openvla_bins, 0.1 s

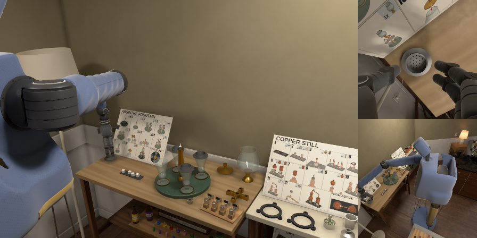R -437 195 1903, 6 94 34, 30 30 -90, 67, tips 0 -46 176, 15 44 178, -15 44 178. Base. Camera 891, -6 -93 -35

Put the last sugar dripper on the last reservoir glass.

128 128 128 128 128 128 113 128 128 128 128 128 128 128 128 128 128 128 128
